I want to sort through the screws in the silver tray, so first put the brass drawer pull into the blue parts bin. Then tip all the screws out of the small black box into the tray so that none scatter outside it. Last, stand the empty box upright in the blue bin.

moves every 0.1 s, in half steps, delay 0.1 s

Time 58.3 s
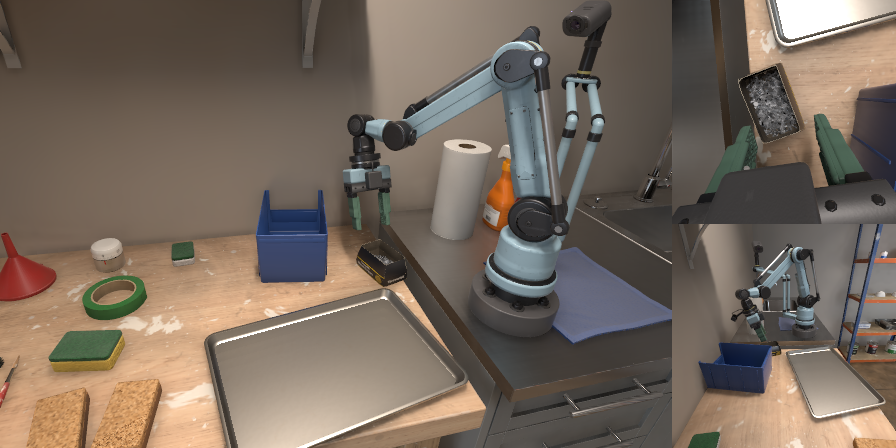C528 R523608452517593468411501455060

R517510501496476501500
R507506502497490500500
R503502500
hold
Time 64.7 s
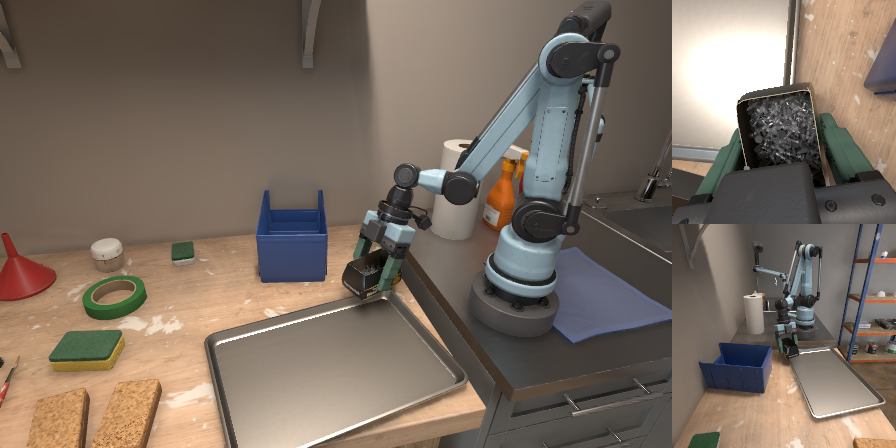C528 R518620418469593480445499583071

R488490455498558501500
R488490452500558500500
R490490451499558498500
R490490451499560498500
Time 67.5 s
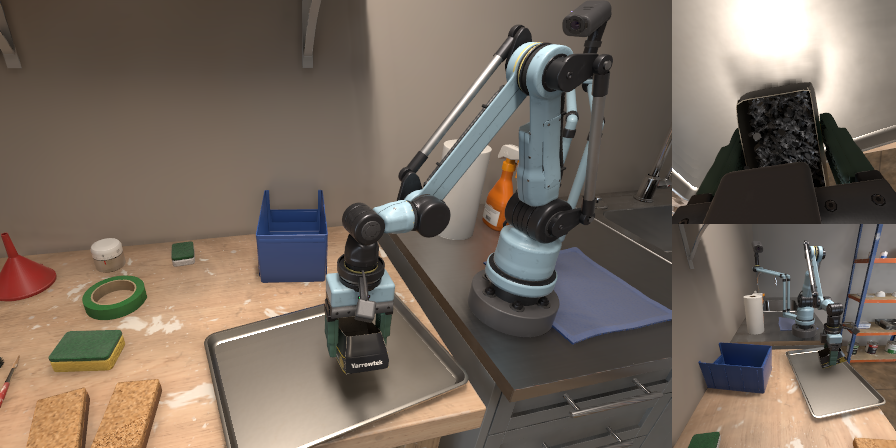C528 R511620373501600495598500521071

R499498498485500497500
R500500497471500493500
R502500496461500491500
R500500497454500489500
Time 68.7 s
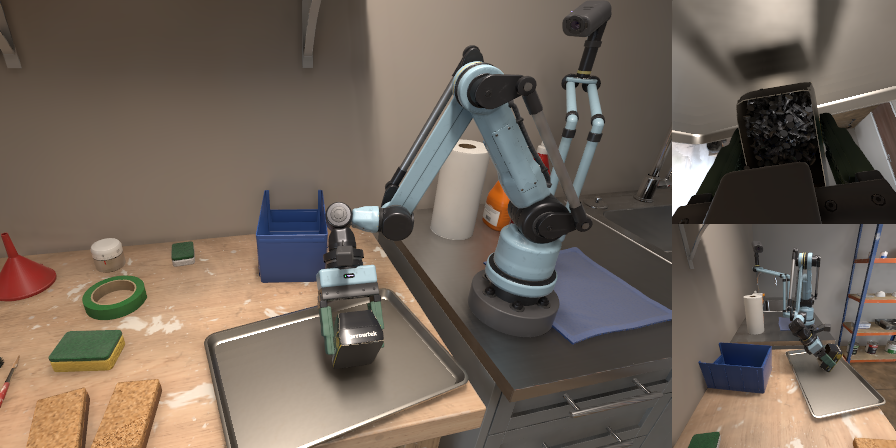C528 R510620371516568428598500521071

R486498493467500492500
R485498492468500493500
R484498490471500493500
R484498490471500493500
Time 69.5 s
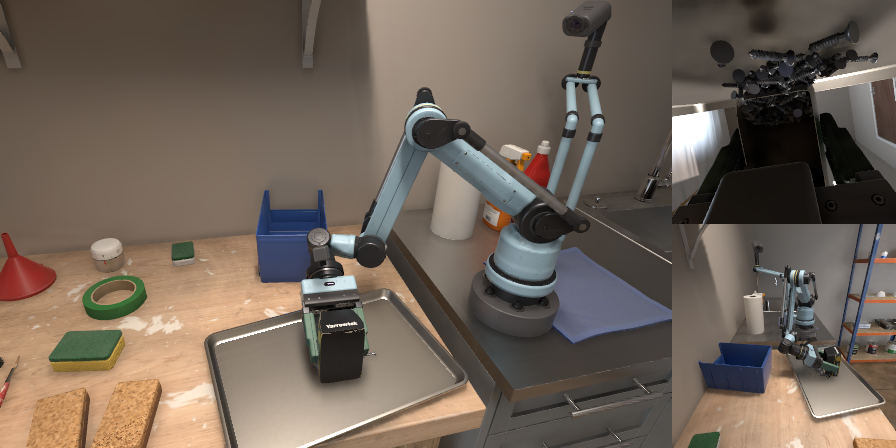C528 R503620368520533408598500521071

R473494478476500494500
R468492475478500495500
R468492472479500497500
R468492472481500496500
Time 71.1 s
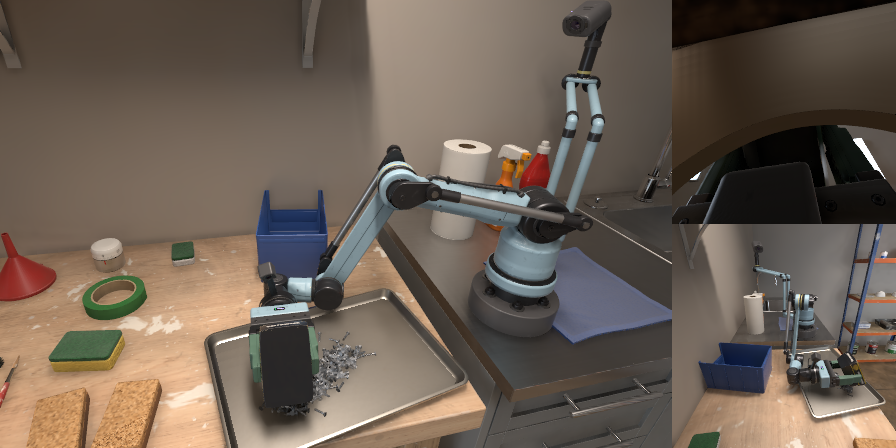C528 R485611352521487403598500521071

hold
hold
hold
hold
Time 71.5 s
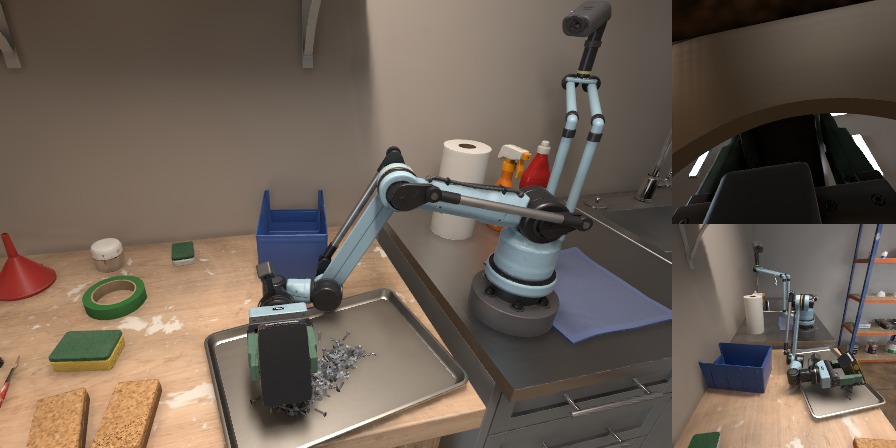C528 R484611352521486403598500521071

hold
hold
hold
R500496500507500502500
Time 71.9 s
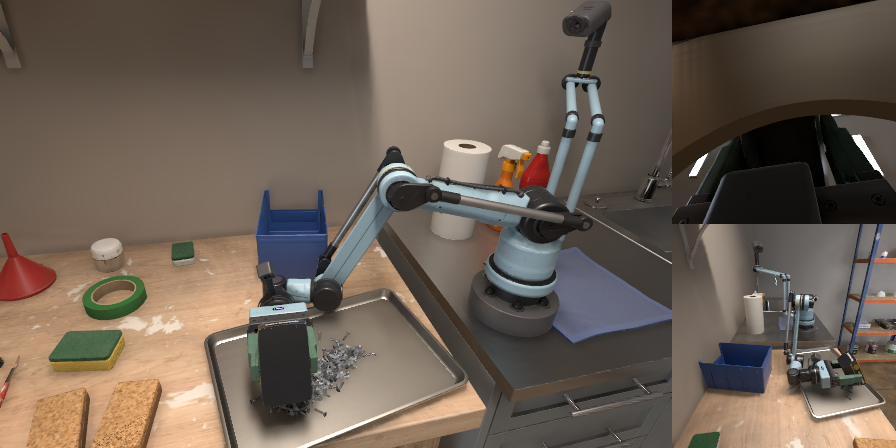C528 R484611352521486403598500521071

R500490500515500503500
R498480507528500505500
R499472517539500509500
R497464539549502511500
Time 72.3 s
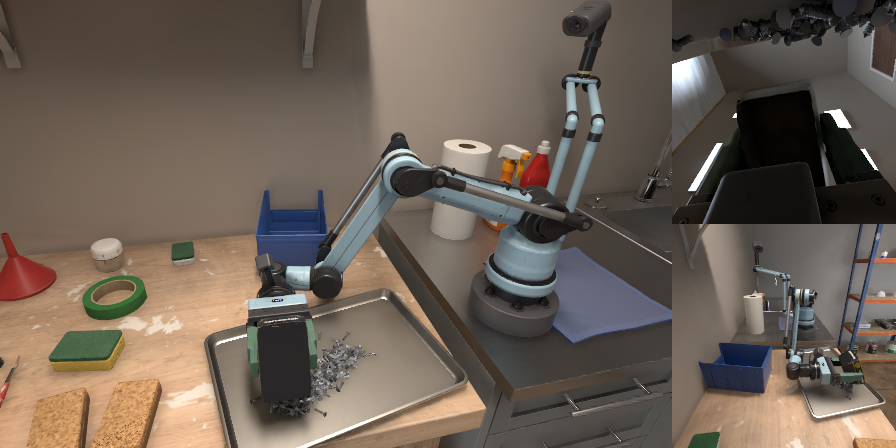C528 R484608354521503402598500521071

R495458562554502512500
R488456588554504512500
R487456605553504510500
R486458617550504510500
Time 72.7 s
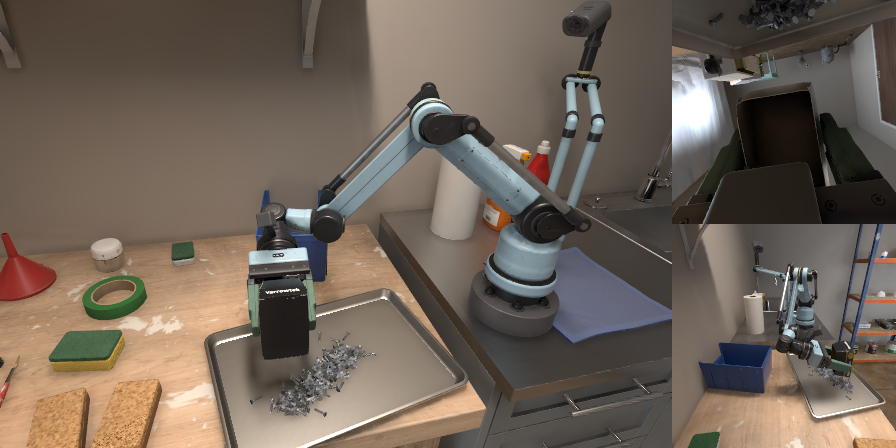C528 R483600369518539410598500519071

R487458621550504510500
R487460627547504510500
R485462631549504508500
R485466634549504508500
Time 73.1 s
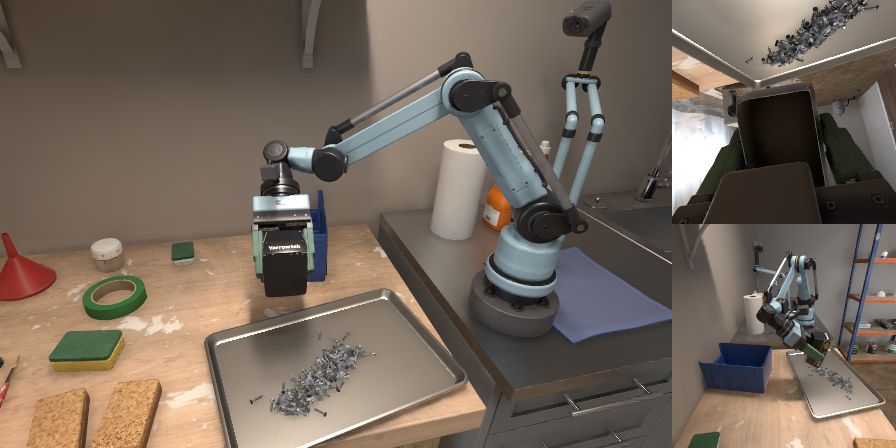C528 R480593392512567427599500516071

R485472634552504509500
R486480635552504509500
R484486636555504509500
R486494635555504509500
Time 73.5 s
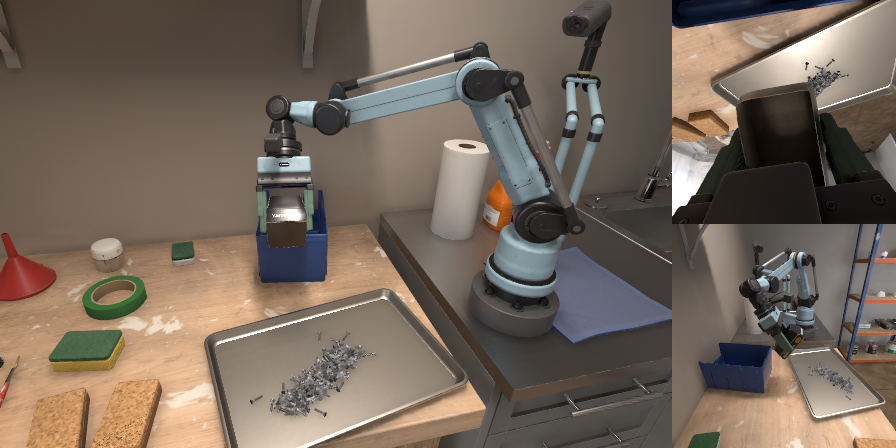C528 R478588418507588454599500514071

R486502635556504508500
R487512634556504508500
R487516634557504509500
R488520628557502509500
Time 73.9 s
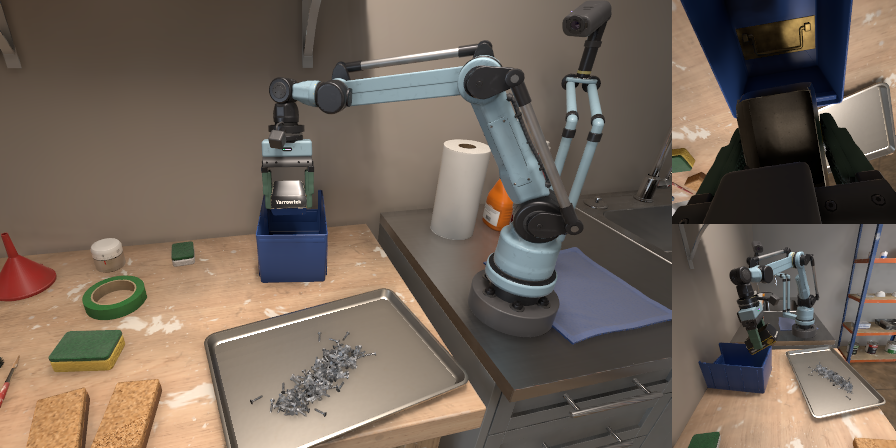C528 R476589444502599489599500511071

R488522625556502508500
R489524620555502506500
R489522611549502506500
R490518584538502505500
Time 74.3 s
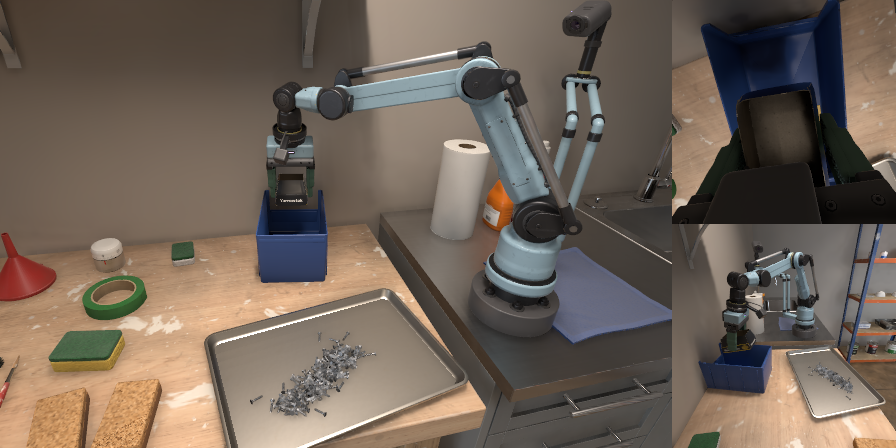C528 R475593466498597524600499510071

R494512558527502504500
R495506528
R496502511
R497500503501500502500
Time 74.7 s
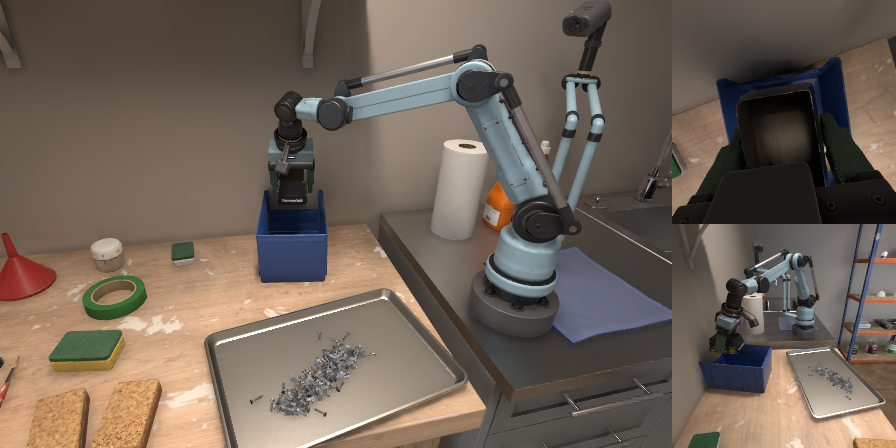C528 R474595474497594535600500509071

hold
hold
R500510500
R500522500
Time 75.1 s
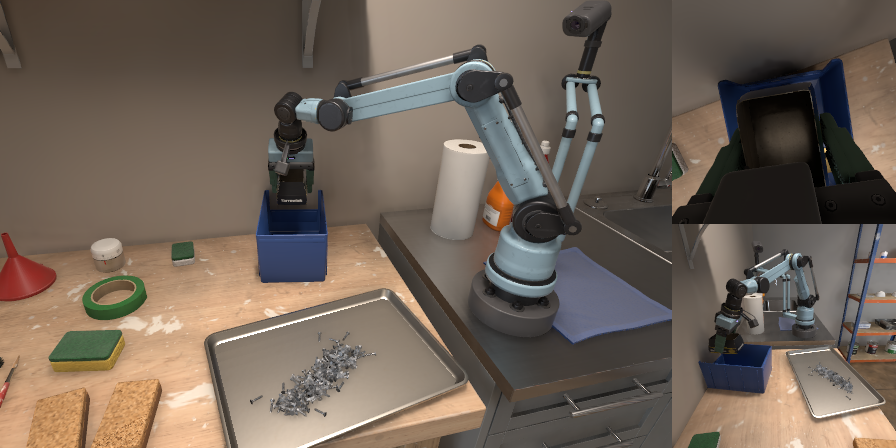C528 R474595474497593536600500509071

R498542504
R498556507
R499572508
R499580508
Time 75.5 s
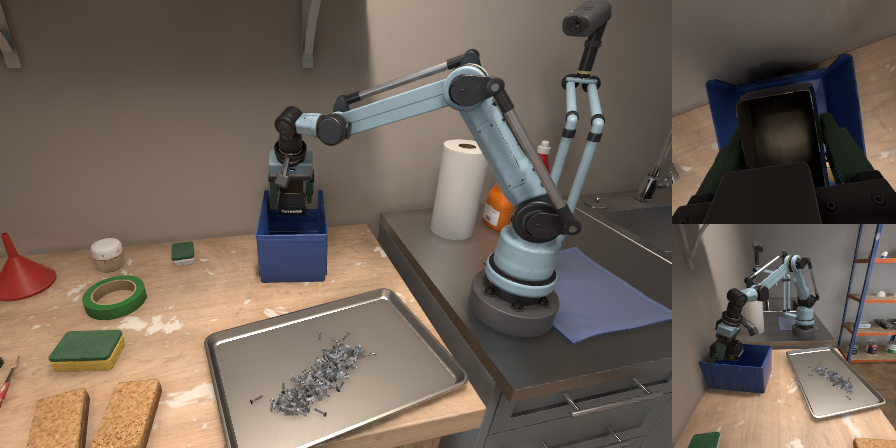C528 R474606476497593536600500509071

R501582507
R500580506
R500570503
R498560501
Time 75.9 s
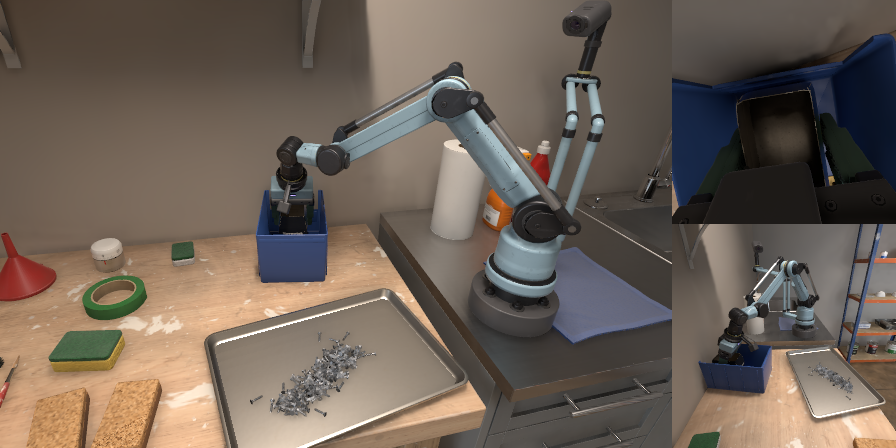C528 R474621477497593536600500509071

R500546500
R500534500
R500520500
R500512500
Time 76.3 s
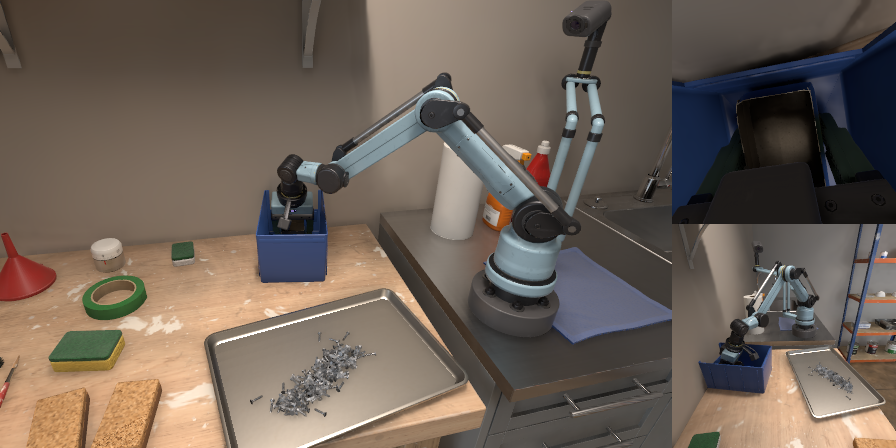C528 R474629477497593536600500509071

R500504500
hold
hold
R500500500500500500509
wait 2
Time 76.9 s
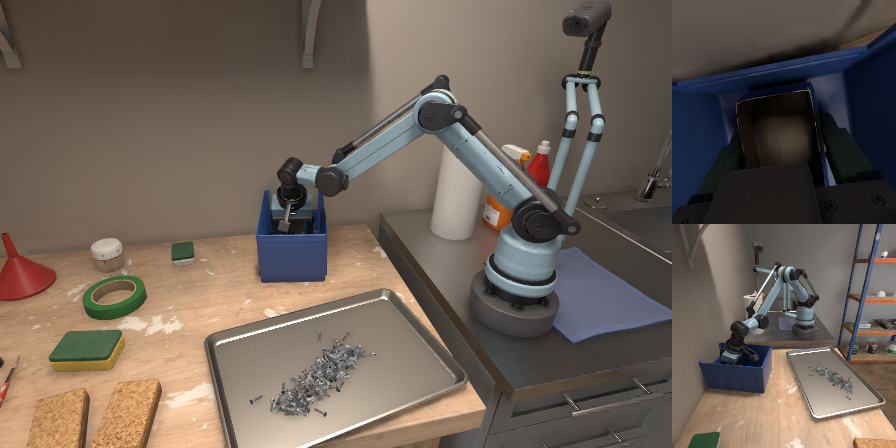C528 R474630477497593536600500509071

hold
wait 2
R500498500
R500490500
R500474500
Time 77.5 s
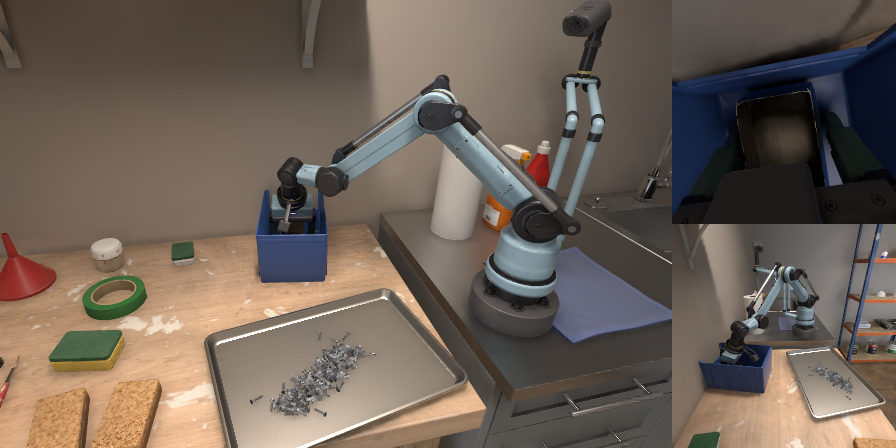C528 R474629477497593536600500509080

R499456498
R500434497
R500416494
R502400493
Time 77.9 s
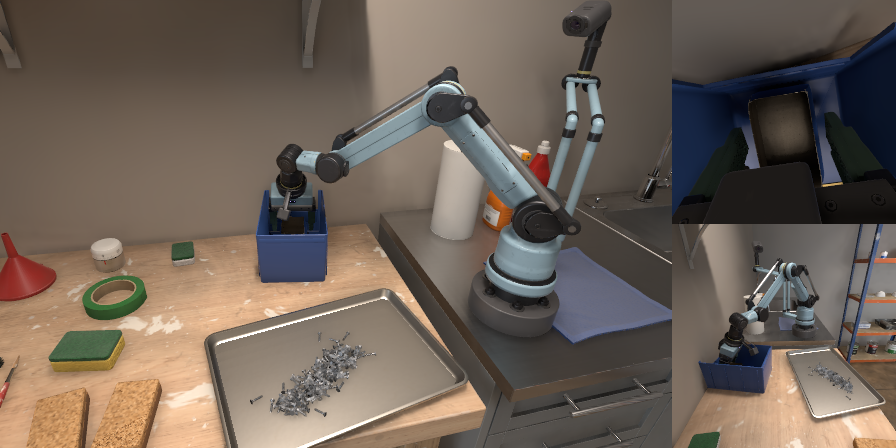C528 R474618477497593536600500509080

R505392490
R518392490496500498500
R538404492489500499500
R563422497483500499500
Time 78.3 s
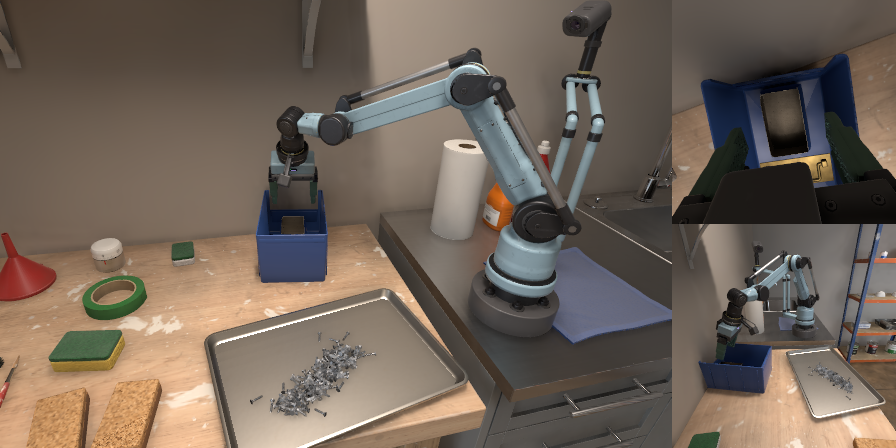C528 R477598475497594533600500509080

R581442500477500498500
R579460501479500497500
R559474502483500499500
R537486500490500498500
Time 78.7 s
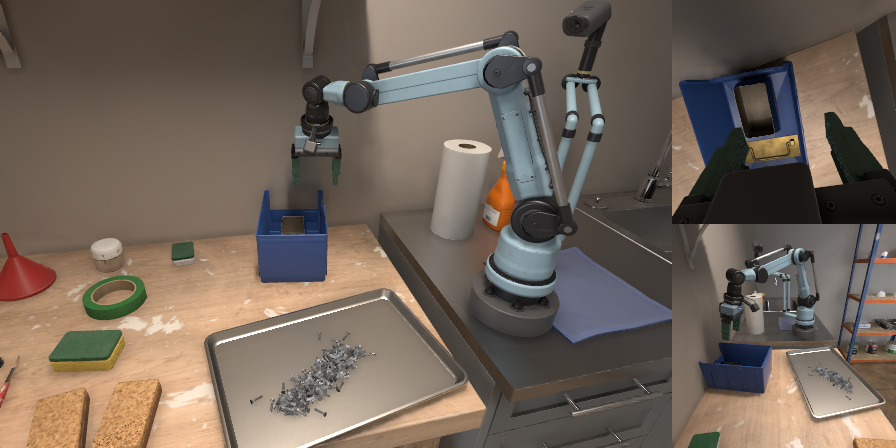C528 R491589475498598520600500509080

hold
hold
R500500500500500500500
hold
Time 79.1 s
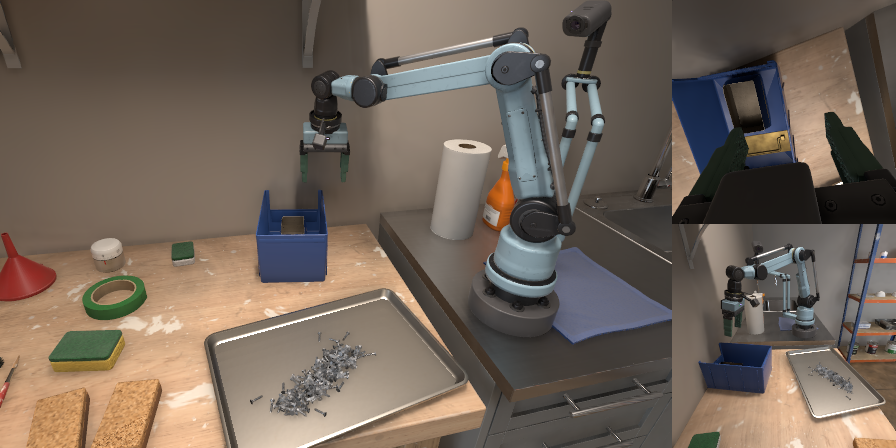C528 R493588475499598518600500509080

hold
hold
hold
hold
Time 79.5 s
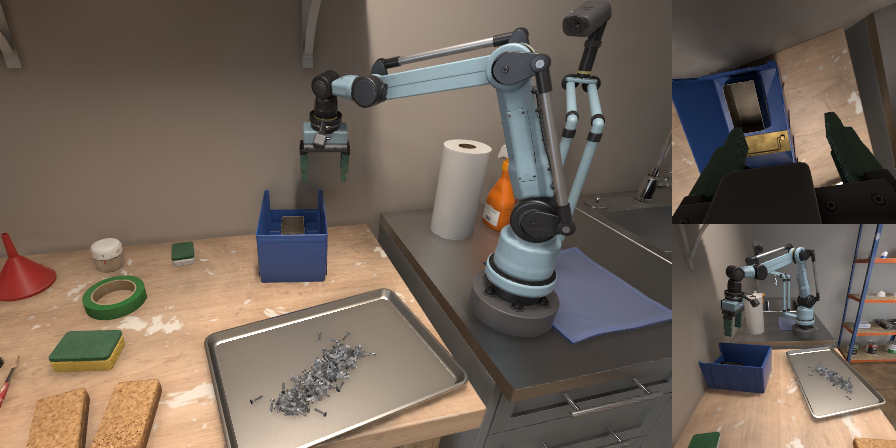C528 R493588475498598518600500509080

hold
hold
hold
hold
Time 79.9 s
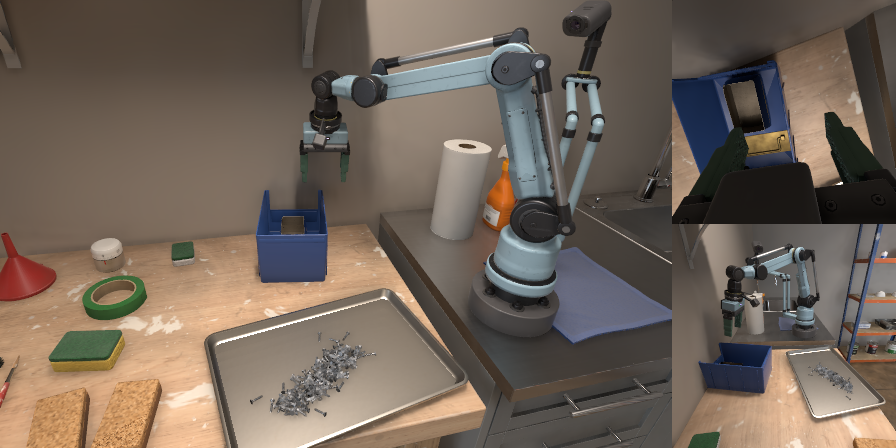C528 R493588475498598518600500509080

done
